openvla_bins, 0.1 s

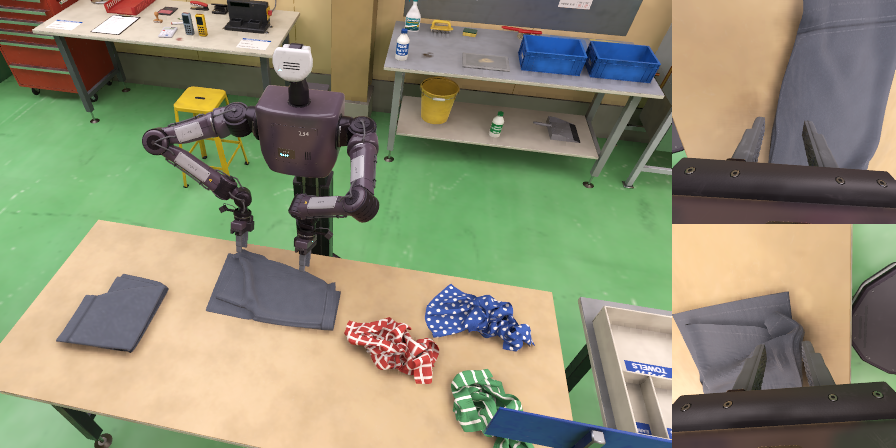R -375 91 1809, -9 93 36, 25 -33 91, 41. L -122 162 1755, -9 94 34, -30 30 -91, 43. Base. Camera 2217, 1 -70 -72

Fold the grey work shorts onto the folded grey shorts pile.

124 125 125 130 128 127 103 131 126 123 131 119 124 112 128 128 128
